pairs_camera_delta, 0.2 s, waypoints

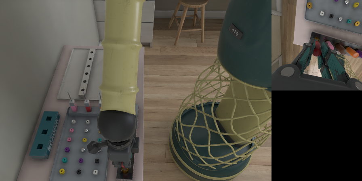R -38 210 660, 1 61 80, 8 -79 60, 19. Camera 796, 0 -61 -79

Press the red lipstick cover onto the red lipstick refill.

position x=+1 y=+7 z=+9 grip=-19
